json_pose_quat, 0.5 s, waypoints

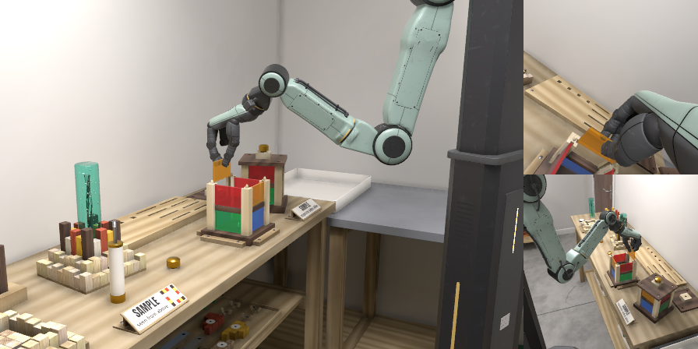R 468 358 181, 10 3 -99, 94 33 10, 1, tips 19 46 149, 31 65 150, 8 66 149, -13 52 68. Base. Camera -707 1273 467, 73 -65 -21, -67 -74 1
{"arm": {"position": [0.468, 0.358, 0.181], "rotation": [0.030, 0.578, 0.814, 0.040], "gripper": 0.001, "thumb": [0.019, 0.046, 0.149], "index": [0.031, 0.065, 0.150], "middle": [0.008, 0.066, 0.149], "ring": [-0.013, 0.052, 0.068]}, "base": [0.000, 0.000, 0.000]}

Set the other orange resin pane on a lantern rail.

{"arm": {"position": [0.468, 0.358, 0.174], "gripper": 0.000, "thumb": [0.021, 0.064, 0.142], "index": [0.029, 0.055, 0.146], "middle": [0.007, 0.059, 0.146]}}
